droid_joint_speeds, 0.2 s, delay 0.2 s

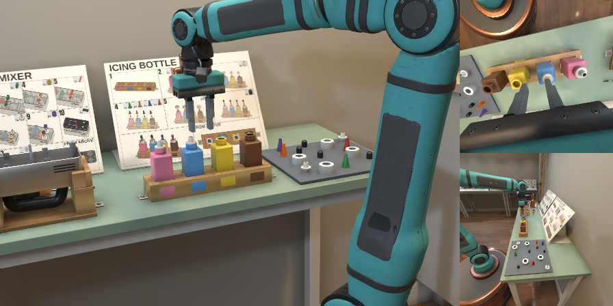R joints -2 -14 114 0 81 24, 506 18 157, 0 0 -100, 36 93 0, 33. Camera -494 848 506, 70 -64 -31, -68 -73 -4

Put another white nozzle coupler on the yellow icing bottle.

[0.68, -0.16, 0.21, -0.02, -0.07, -1.09, 0.67]
